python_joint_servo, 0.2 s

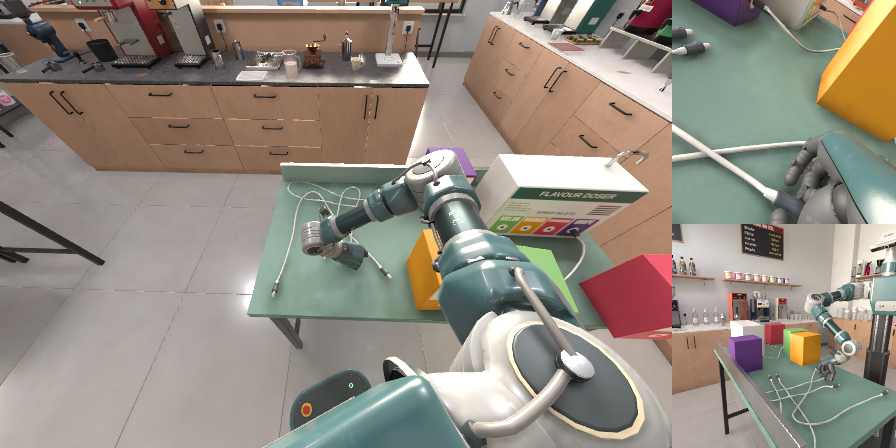R joints 75 34 -121 95 -113 91 11, 445 -226 3, 16 -7 -98, -43 -90 0, 13, tips 17 27 107, 18 67 107, 7 44 74, -10 40 66, -21 39 60. Torso joints 833. Base. Camera 122 -34 687, 56 -24 -80, -40 -92 0
arm.servo_j([1.317, 0.593, -2.108, 1.651, -1.978, 1.592, 0.185])
arm.gripper.move(0.013)
arm.move_thumb(0.017, 0.027, 0.107)
arm.move_index(0.018, 0.067, 0.107)
arm.move_middle(0.007, 0.044, 0.074)
arm.move_ring(-0.010, 0.040, 0.066)
arm.move_little(-0.021, 0.039, 0.060)
torso.move(0.833)
base.move(0.000, 0.000, 0.000)

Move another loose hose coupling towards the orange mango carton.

arm.servo_j([1.312, 0.586, -2.123, 1.655, -2.012, 1.573, 0.158])
arm.move_index(0.018, 0.066, 0.107)
